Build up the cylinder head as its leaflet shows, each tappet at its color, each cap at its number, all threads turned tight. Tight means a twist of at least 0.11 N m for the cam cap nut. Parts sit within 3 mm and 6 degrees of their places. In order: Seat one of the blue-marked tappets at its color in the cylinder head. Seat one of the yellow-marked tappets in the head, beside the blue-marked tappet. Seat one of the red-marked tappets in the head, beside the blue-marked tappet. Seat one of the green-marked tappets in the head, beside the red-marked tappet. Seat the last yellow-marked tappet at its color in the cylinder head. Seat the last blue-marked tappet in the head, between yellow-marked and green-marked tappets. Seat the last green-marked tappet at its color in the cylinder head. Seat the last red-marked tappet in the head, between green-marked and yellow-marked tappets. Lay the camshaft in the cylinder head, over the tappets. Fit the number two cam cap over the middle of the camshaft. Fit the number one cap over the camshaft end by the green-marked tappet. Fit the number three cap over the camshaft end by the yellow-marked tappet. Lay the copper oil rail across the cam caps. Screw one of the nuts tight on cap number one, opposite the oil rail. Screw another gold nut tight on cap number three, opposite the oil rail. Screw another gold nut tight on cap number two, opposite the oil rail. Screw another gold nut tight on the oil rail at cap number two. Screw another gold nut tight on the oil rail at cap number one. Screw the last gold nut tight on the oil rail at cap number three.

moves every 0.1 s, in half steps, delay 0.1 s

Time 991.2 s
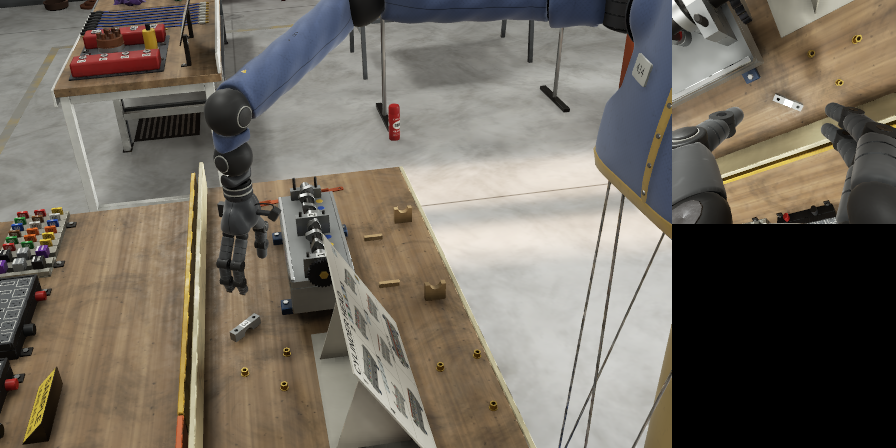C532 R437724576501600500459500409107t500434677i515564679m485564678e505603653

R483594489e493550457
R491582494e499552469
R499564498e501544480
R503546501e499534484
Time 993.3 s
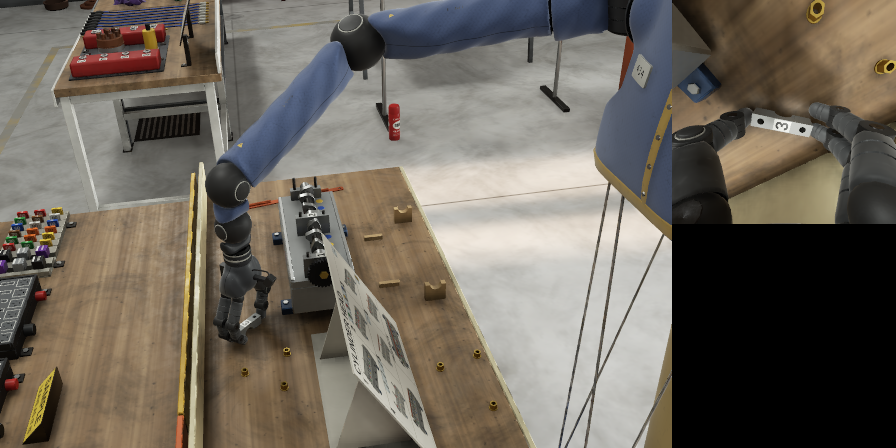C532 R433760574500600500451500413071t500449676i515540675m485545675e503623640

Rt500524495i500490492m500475489
Rt500522496i500495493m500473489
Rm500472489
Rt500519497i500502499m500476493
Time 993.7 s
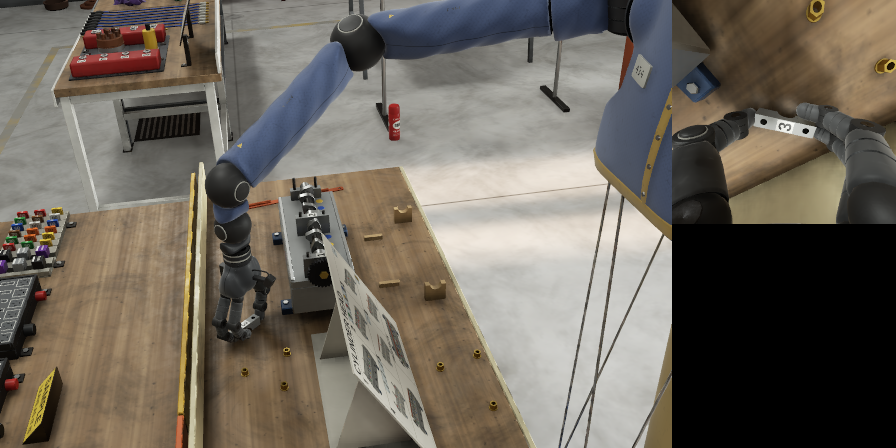C532 R433760574500600500451500413060t500454676i515524669m485548672e503623640

Rt500516498i500504501m500478495
Rt500512498i500506501m500481496
Rt500511498i500506501m500482496
R503492498500498500500i500505501
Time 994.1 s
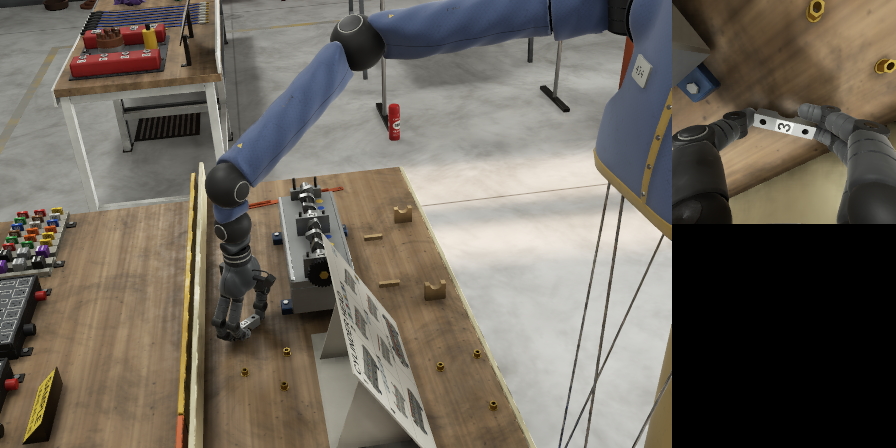C532 R433760574500600500451500413062t500453676i515527668m485548671e503623640

R503472498500496500500t500514498i500501501m500480496
R503448501502492499500t500517498i500498500m500479496e493468497
R503420505502480499500t500518497e495444508
R507400510502468499500t500519497i500497499m500478495
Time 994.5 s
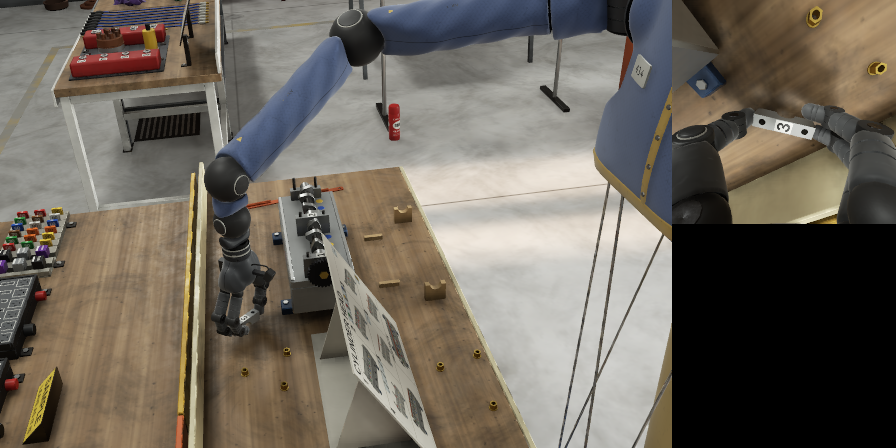C532 R433755574500600500454501411064t500452676i515531669m485547671e503619641

R510390522504460499500t500518497
R513394535504452499500i500499499m500479495
R516402550503446498500
R520412563503442498500t500516497i500501500m500480496e517426551
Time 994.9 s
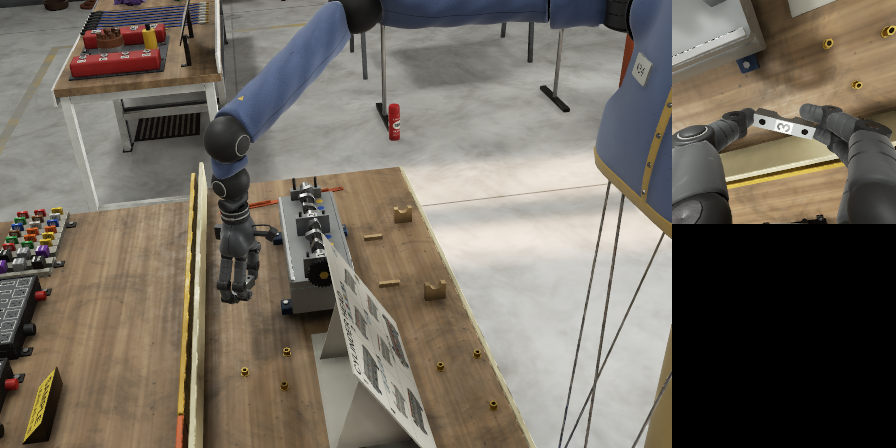C532 R434733579499600502481502402063t500452676i515528668m485547670e503602649

R526424576503440498500i500502500m500481496
R528436587503436498500t500515497
R529452596502434499500m500480496
R532468601502432499500i500501500
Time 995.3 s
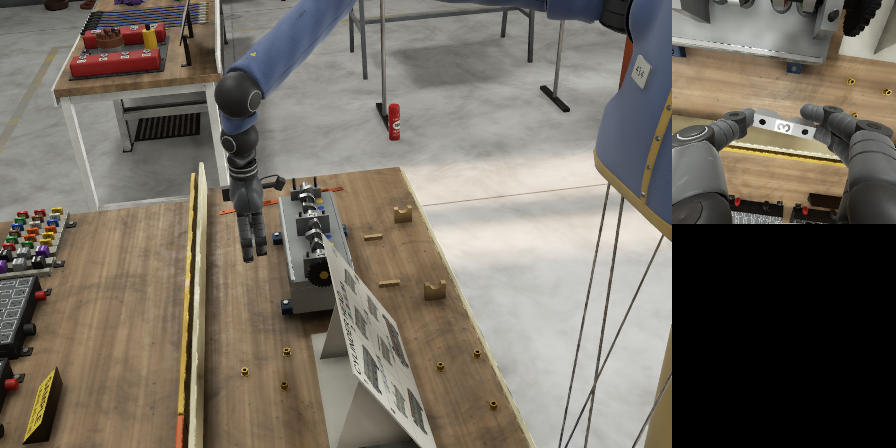C532 R439717595498600504527504404063t500452676i515529668m485548670e509587665

R533478605502430499500e546466578
R533486605502430499500
R533490605502432499500
R535494604502432499500e555504581
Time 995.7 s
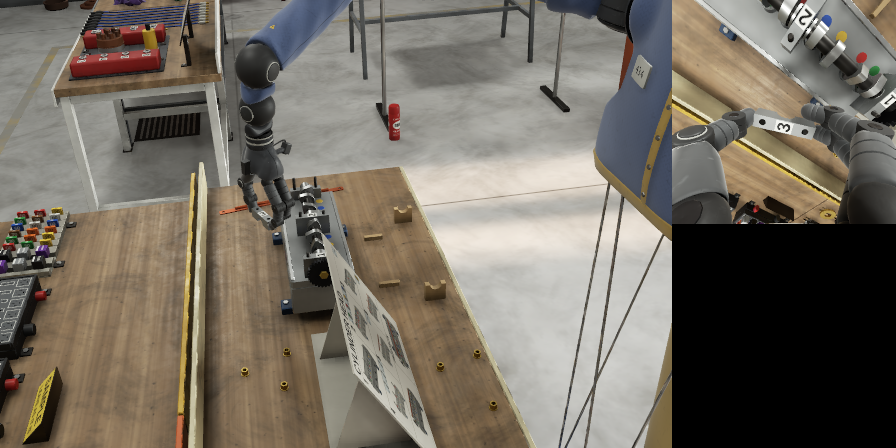C532 R445713618496600503571505430064t500452676i515530668m485547670e520579683

R535496604502434499500e558520582
R533498605502436499500
R534500607502438499500e564528575
R533498605500442500500
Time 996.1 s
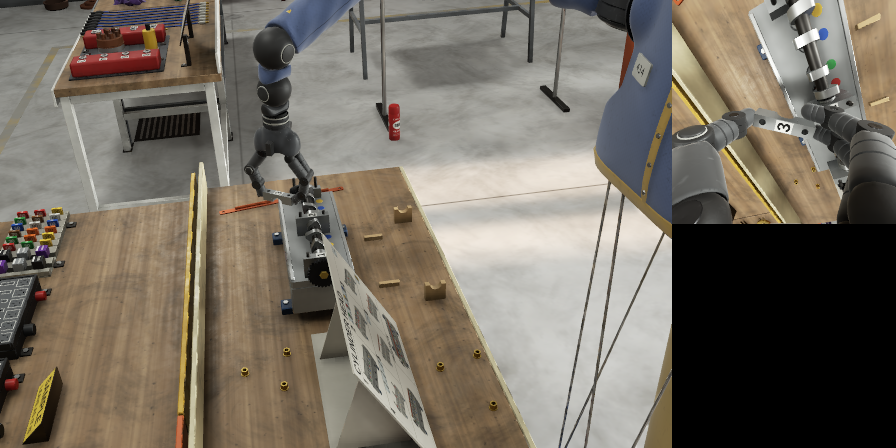C532 R452713641495600501596505473064t500452676i515530668m485547670e534580701

R534500607500448500500
R532500601500452500500
R530502593502460499500e555522548
R526506581502468499500e547526539
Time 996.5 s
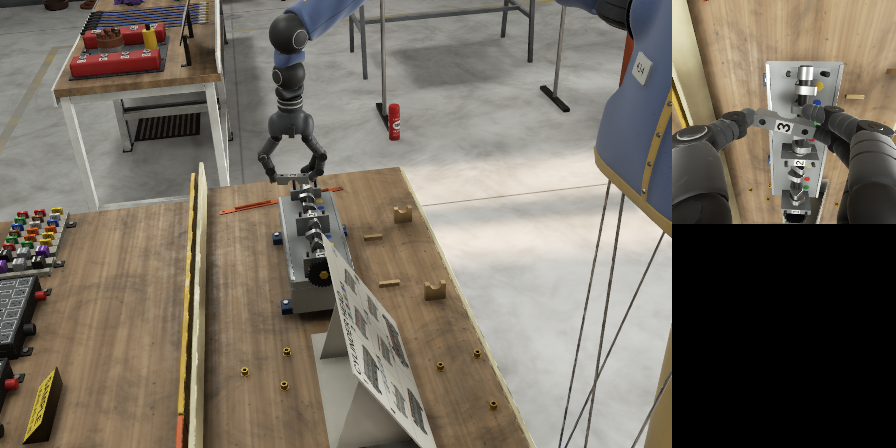C532 R458713664495600499599505513064t500452676i515530668m485547670e549584717

R520512556502480499500
R512512533500488500500
R506508513
hold
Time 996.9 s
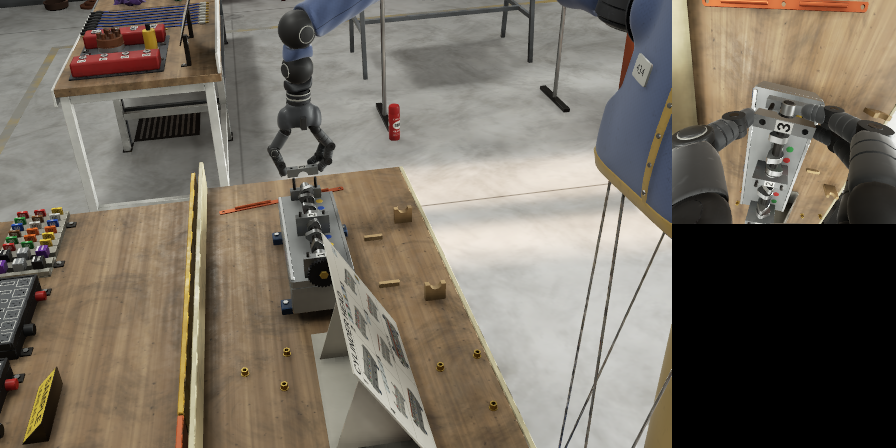C532 R462716678496600498595505530064t500452676i515530668m485547670e557587723

hold
hold
hold
R503496498501500502500
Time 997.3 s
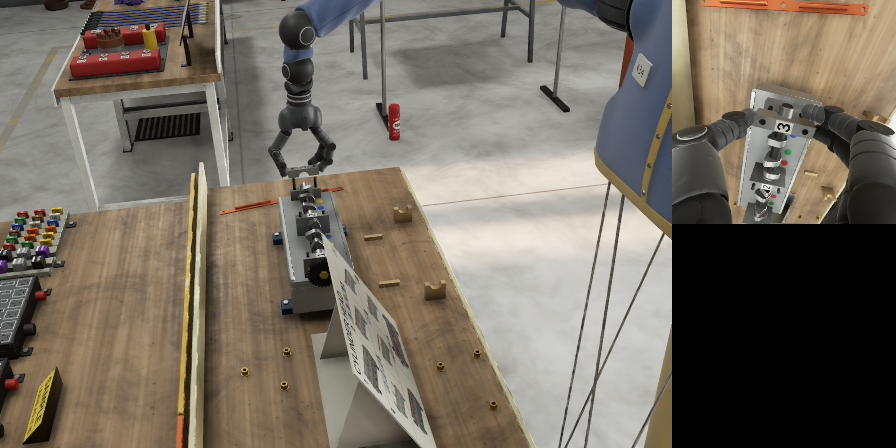C532 R463717678496600498595505530064t500452676i515530668m485547670e557588723

R503498498
R505500497499500503500
R505500497
R505500497499502503500
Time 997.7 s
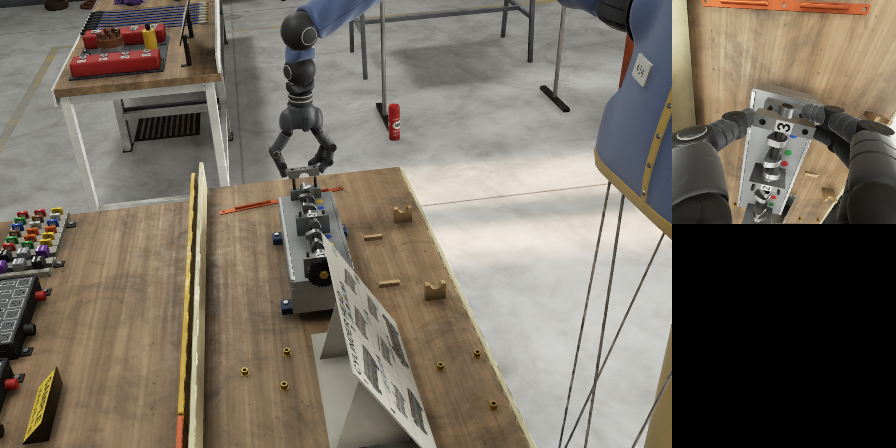C532 R463717678494600498595506530064t500452676i515530668m485547670e558588724

R502502496
R503506498
R503508498
R503508498
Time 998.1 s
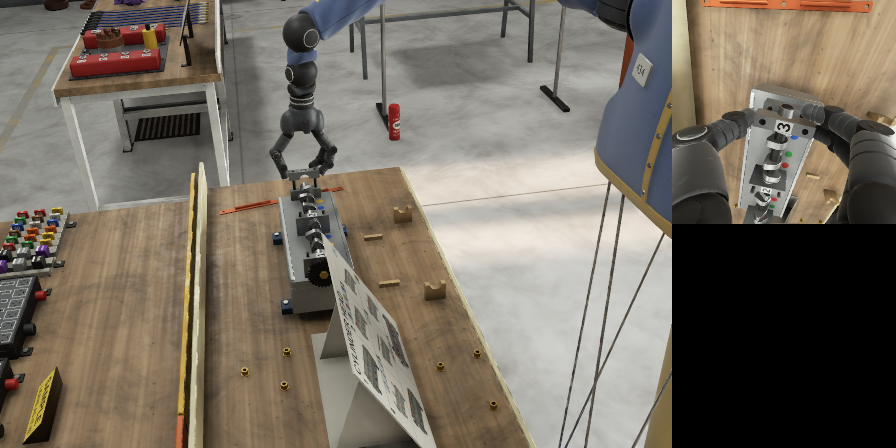C532 R463719678494600498595507529064t500452676i515530668m485547670e558589724

R503508498
R503508498
R503506498
R502506499
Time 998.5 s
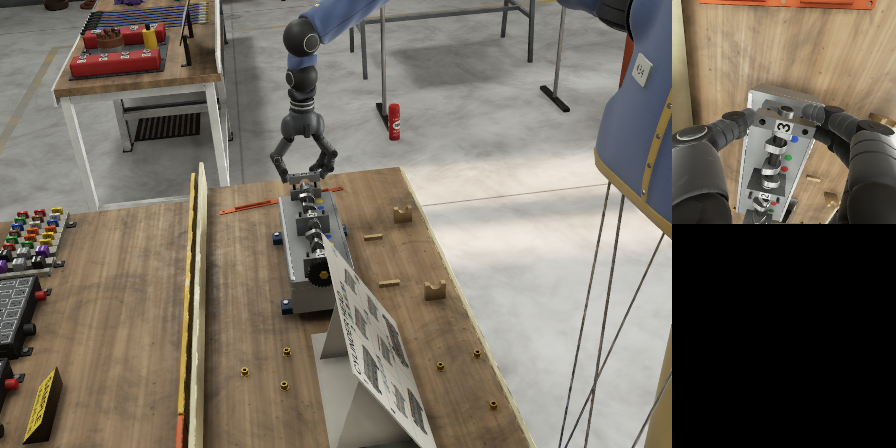C532 R463722678494600498595507529064t500452676i515530668m485547670e558590724

R502506499
R502508499
R503508498
R503508498
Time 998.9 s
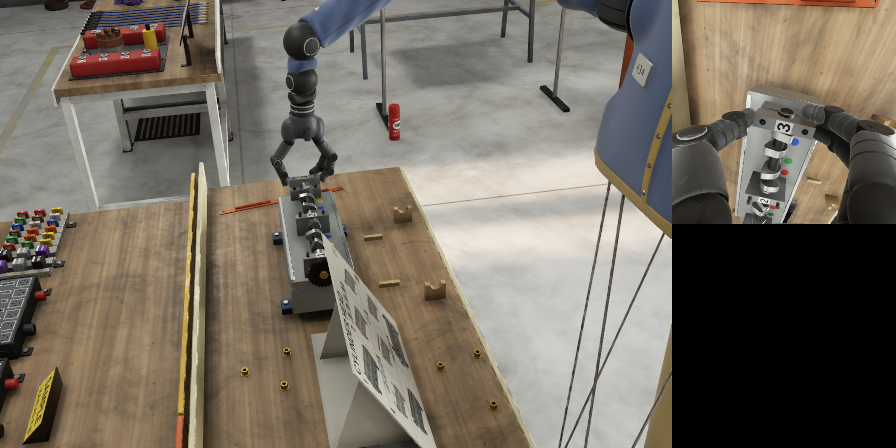C532 R463724678494600498595507530064t500452676i515530668m485548670e557590723

R502506499
R502506499
R503506498
R503506498
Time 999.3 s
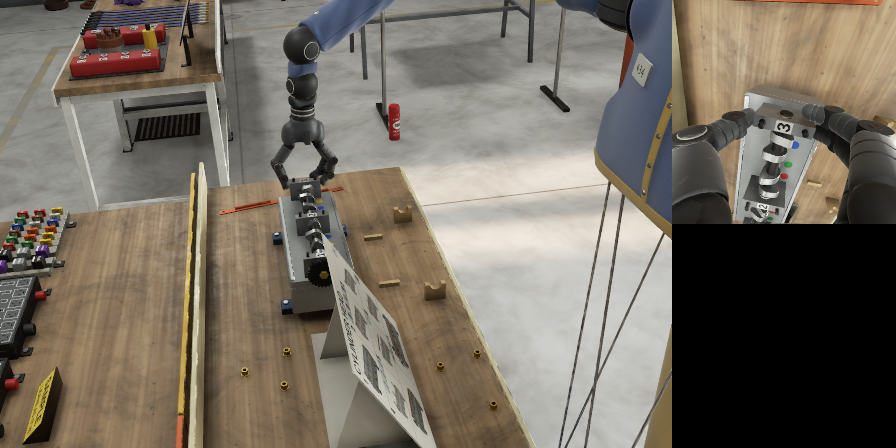C532 R463726678494600498595507529064t500452676i515530668m485548670e557591723

hold
R502496499
hold
hold
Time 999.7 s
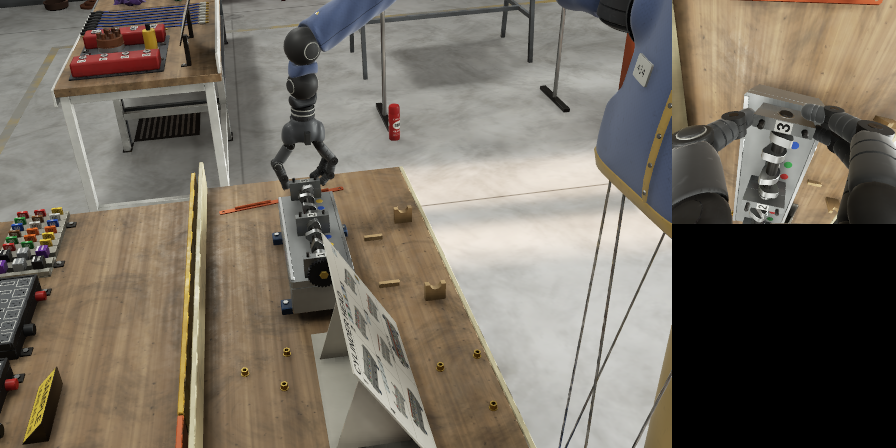C532 R463726678494600498595507529064t500452676i515530668m485547670e556592723

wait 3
R503496498m500483498
R503494498t500507499m500492499
R503492498t500499500m500500501
R502492499t500498500i500502503m500501503
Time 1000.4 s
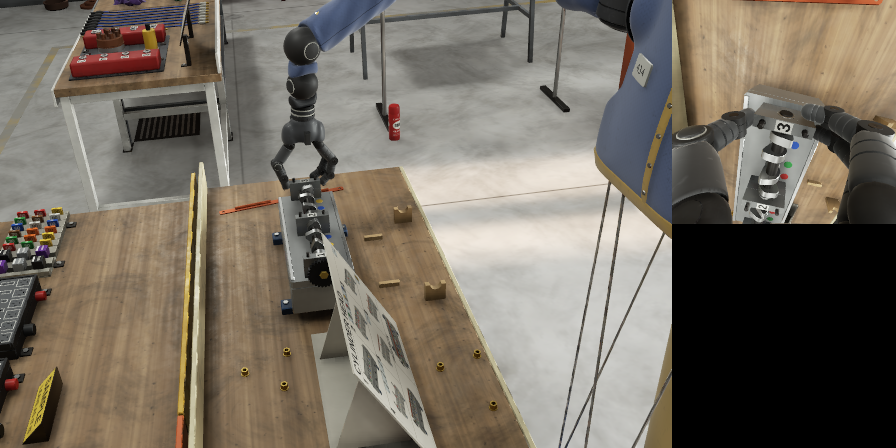C532 R463726678494600498595507529064t500452676i515530668m485548670e557592723

R502492499t500497500i500503506m500502505
Rt500496500i500504508m500501505
Rt500490500i500516507m500510504
Rt500492501i500519505m500508503
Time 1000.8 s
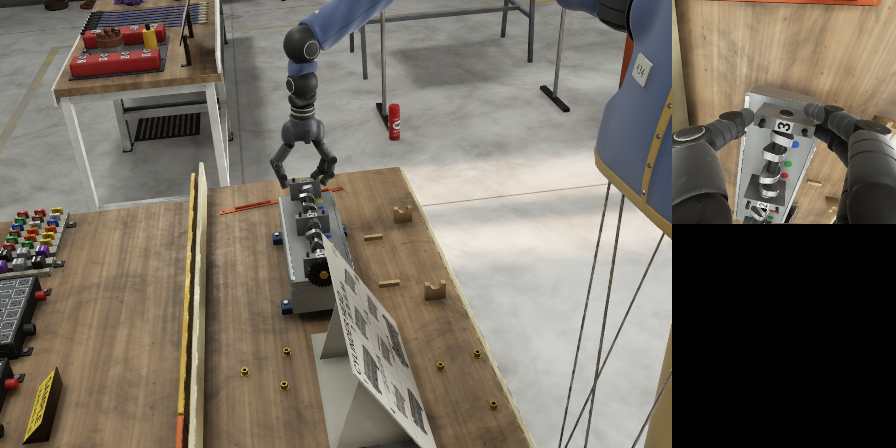C532 R463725678494600498595507529071t500449676i515534674m485551675e557591723

Rt500497501i500516502m500504502
Ri500510500
R503492498t500504500i500494497m500495500
R503474498501500497500t500512497i500488492m500489500
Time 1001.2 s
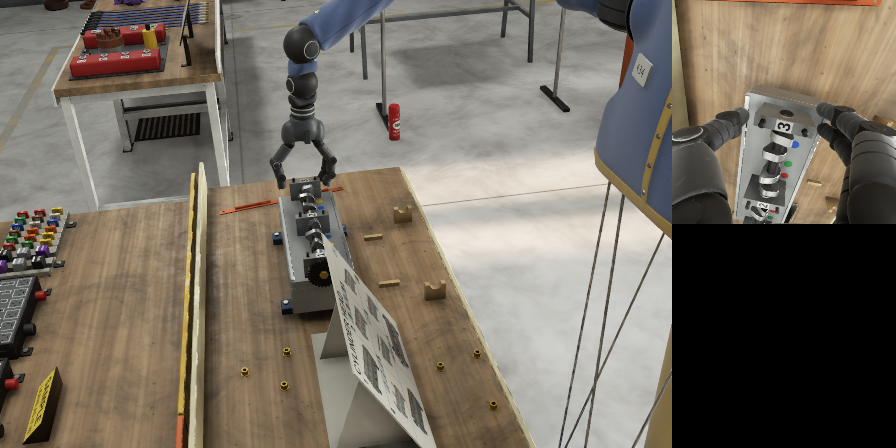C532 R463725678494600498595507529091t500442677i515553679m485558678e557591723

R501452502502502496500t500511496i500488490m500489498
R488444522501510494500t500511492i500487485m500488493
R478450550501524494500t500511488i500489489m500488486
R465466575501540494500t500512486i500490493m500488484
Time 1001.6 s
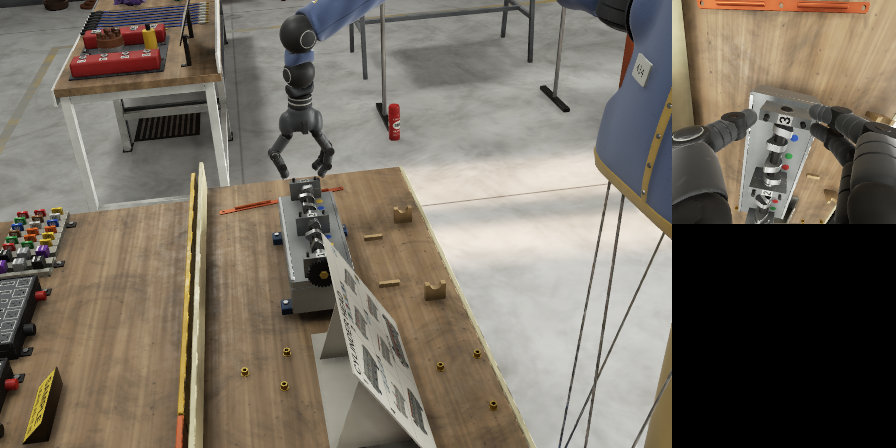C532 R462718680496600499596504526064t500455672i515538667m485545676e557589723

R461486590500552493500t500510490i500492498m500489489e472498480
R457496595501562494500m500490495
R458502592502568499500t500503499i500497500m500497499
R463524586503572501500t500503500m500495500
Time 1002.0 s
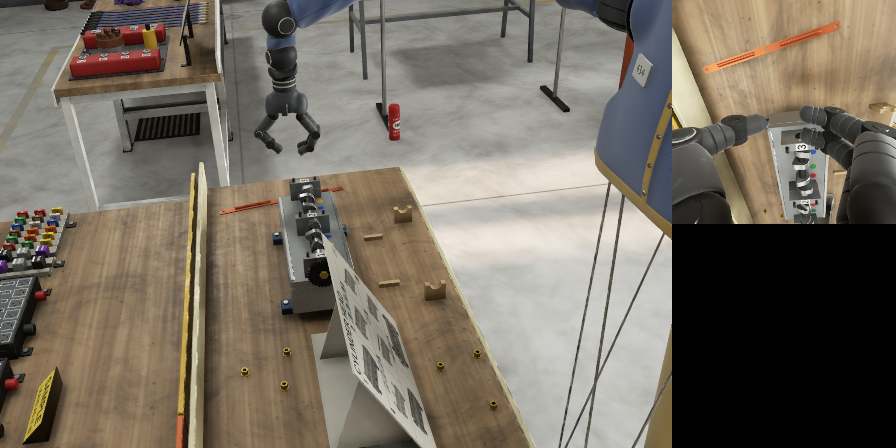C532 R453714699500600499599500490037t500468659i515526660m485530660e553588720

R467546577503574501500t500495504i500499500m500499500
R473570561503574501500t500503498i500495498m500493498
R480586546504574502500t500503498i500499499m500499499
R488598529502568503500t500509497i500497499m500496499
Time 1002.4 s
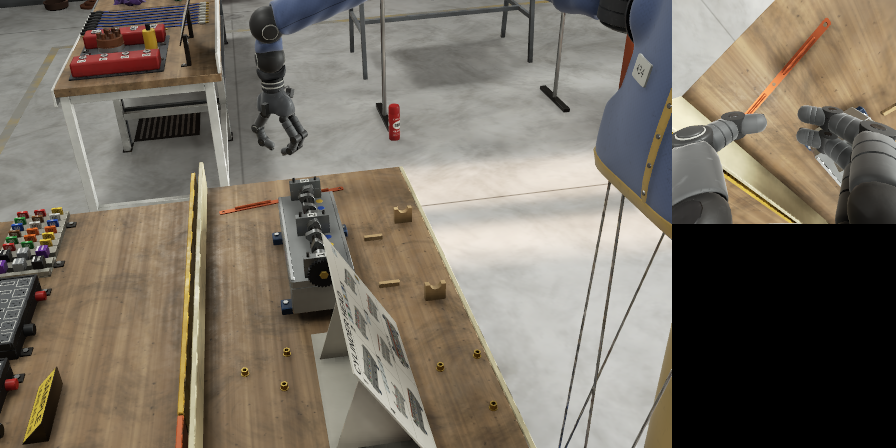C532 R445724716501600499579498439035t500468660i515524660m485526660e547596716

R495600518502562503500t500502501i500503501m500501501e466570467
R498592508502550503500e468564466
R501580502501538502500m500502501
R503562498501524502500
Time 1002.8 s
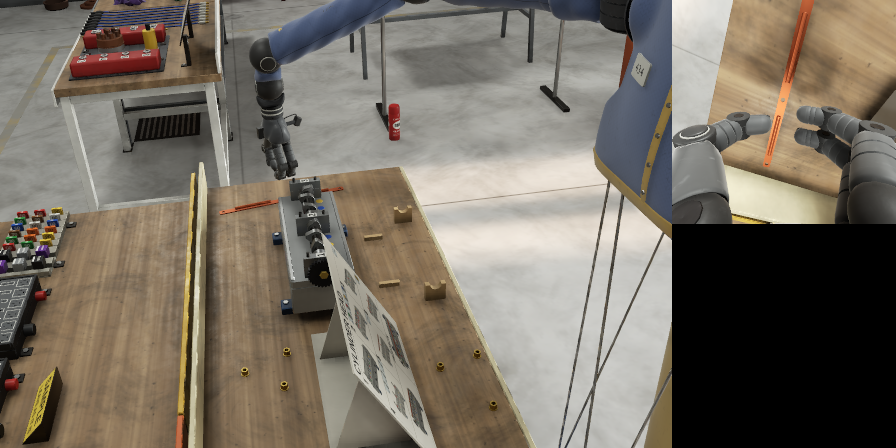C532 R443745722501600499544499410028t500473658i515525660m485524660e541609710

R503542498501514502500
R503520498
R503504498501502502500
R505496497
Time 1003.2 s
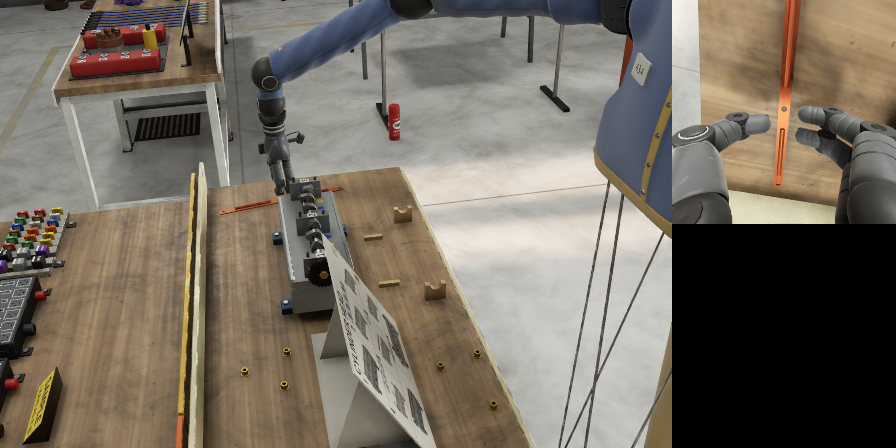C532 R443756722500600499532499405030t500473659i515526660m485525660e539616707

hold
hold
hold
hold
R503508498
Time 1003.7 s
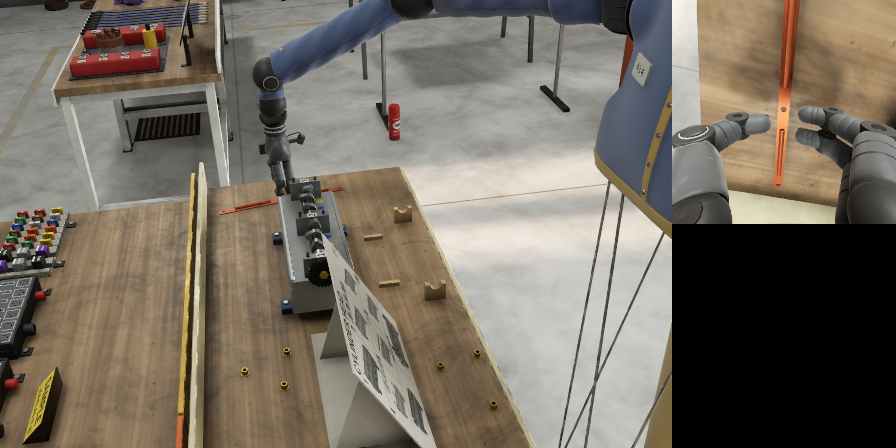C532 R443756722500600500531500405030t500473659i515526660m485525660e540616707

R504522499
R504528499
R503526498
R504520499
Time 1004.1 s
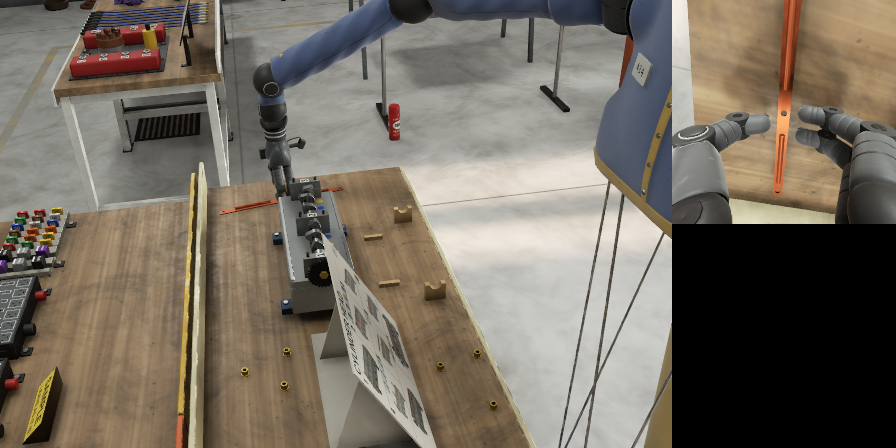C532 R443760722500600500531500405030t500473659i515526660m485525660e538619705

R503510498
R503502498
hold
hold
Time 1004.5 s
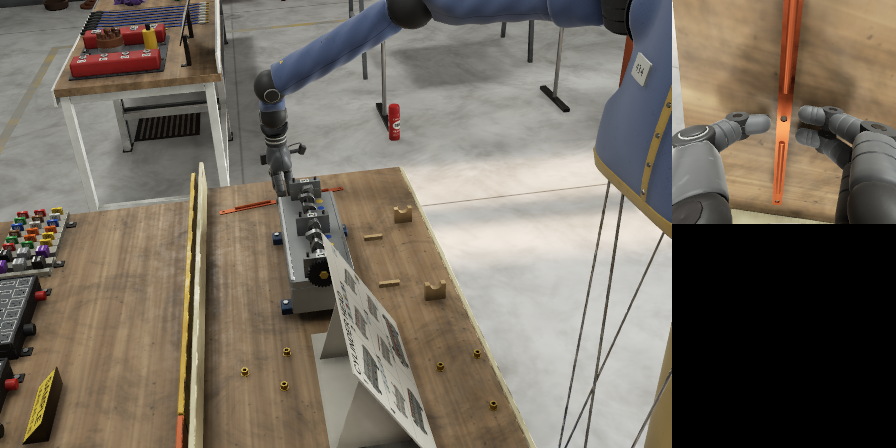C532 R443764722500600500531500405030t500473659i515526660m485525660e538621704

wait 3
R503498498
R503502498
R503504498
R503504498
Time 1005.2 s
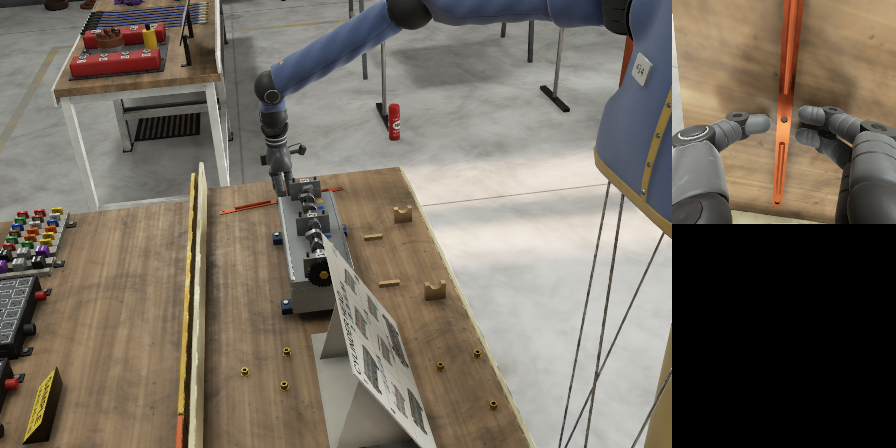C532 R443765722500600500531500405030t500473659i515526660m485525660e538622704

R503504498
R503494498
hold
hold
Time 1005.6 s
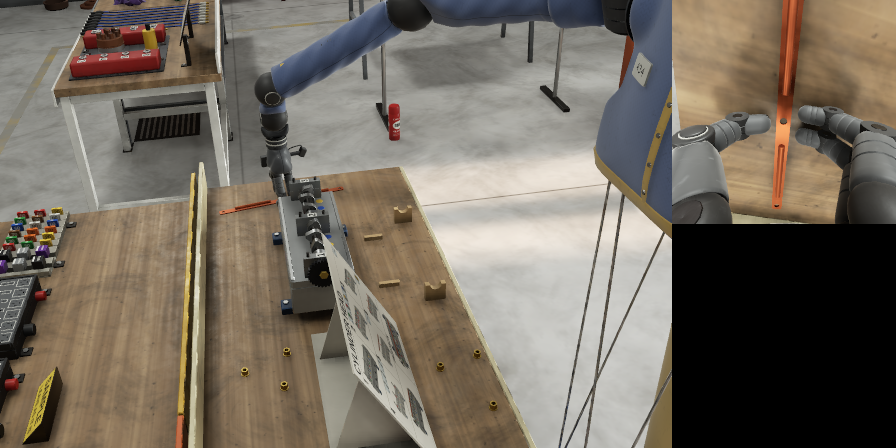C532 R443765722500600500531500405030t500473659i515526660m485525660e537622703

hold
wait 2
Rt500502500i500499500m500499500
Rt500506500i500495500m500495500
hold
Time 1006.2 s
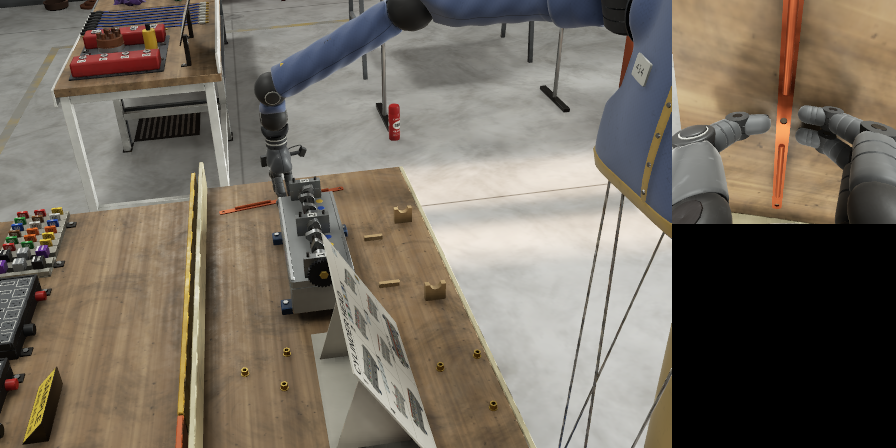C532 R443765722500600500531500405030t500473659i515526660m485525660e538622704

Rt500504500i500495500m500495500
Rt500503500i500495500m500495500
Ri500495500m500495500
Rt500503500i500495500m500495500
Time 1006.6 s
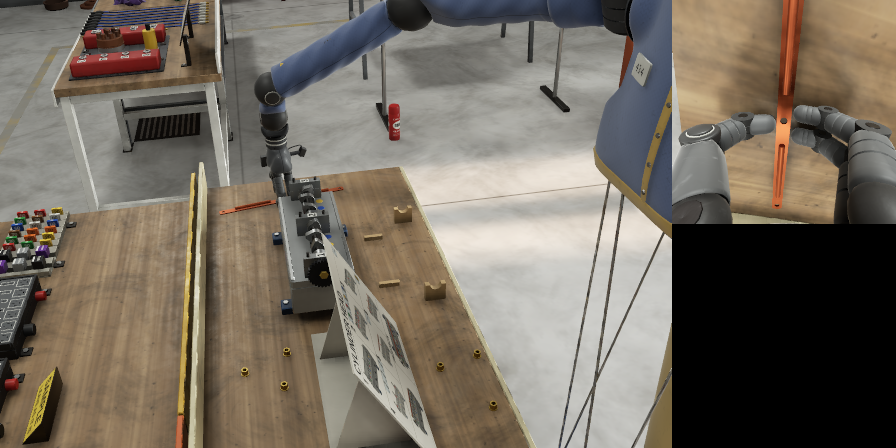C532 R443765722500600500531500405018t500479659i515520660m485519660e538622704

Rt500504500i500495500m500495500
Rt500504500i500495500m500495500
Rt500504500i500501500m500495500
Rt500501498i500498499m500498499
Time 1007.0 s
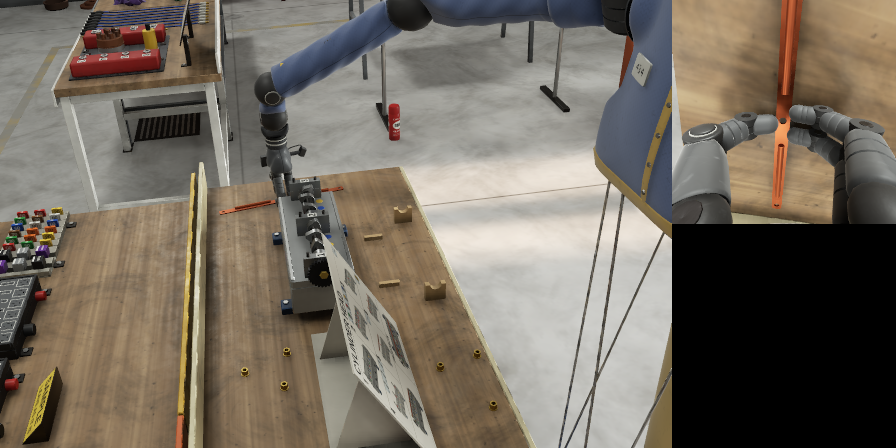C532 R443765722500600500531500405011t500482660i515515661m485515661e538622704

Rt500504496i500496497m500496497
Rt500507495i500494497m500494496
R502498499
Rt500508496i500494498m500493497
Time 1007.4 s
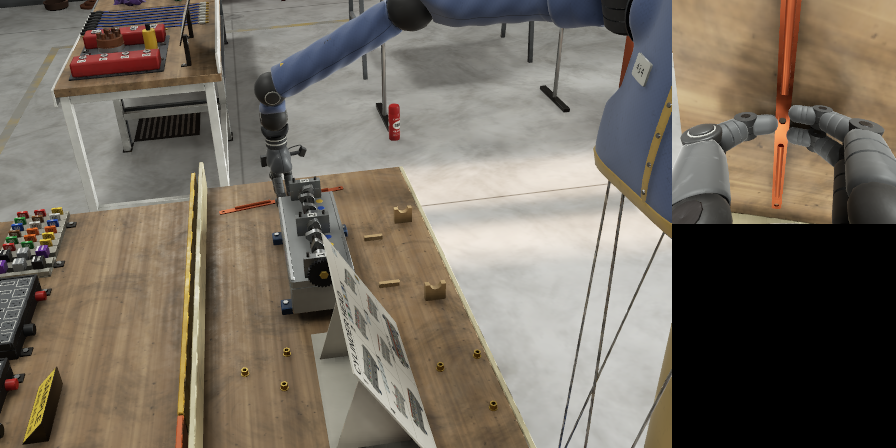C532 R443765722500600500531500405010t500481659i515514660m485514660e537622704

hold
hold
hold
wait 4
R505478497
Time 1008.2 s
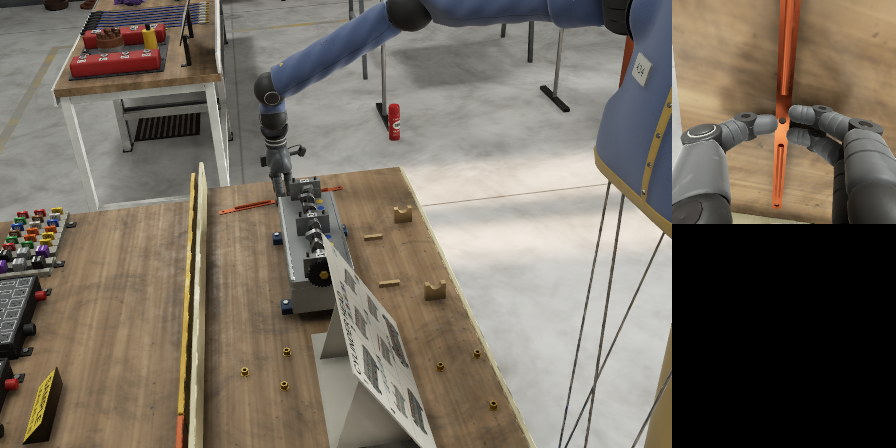C532 R443765722500600500531500405010t500481659i515514660m485514661e537622703

R505458497
R504434499500496500500
R506416494500488500500
R506398487500480500500
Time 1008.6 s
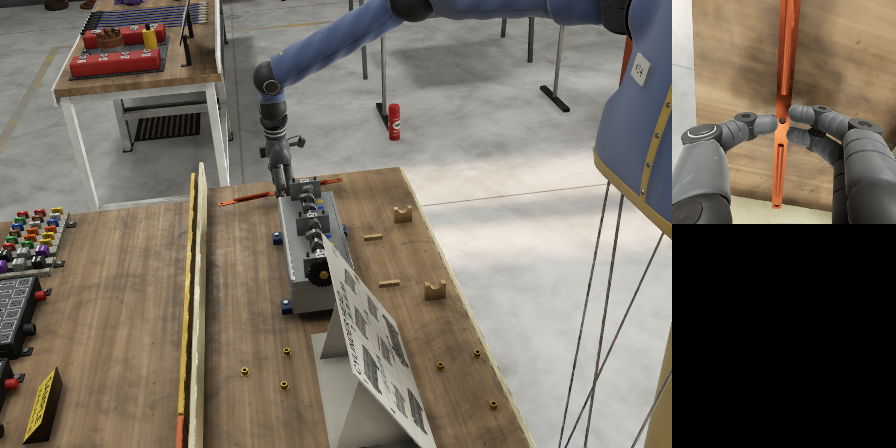C532 R443756722500600500534500406010t500481659i515514660m485514661e540618707

R509392477500474500500
R511392466499468498500
R513398454499464498500e508450512
R513406436499462498500e504450507
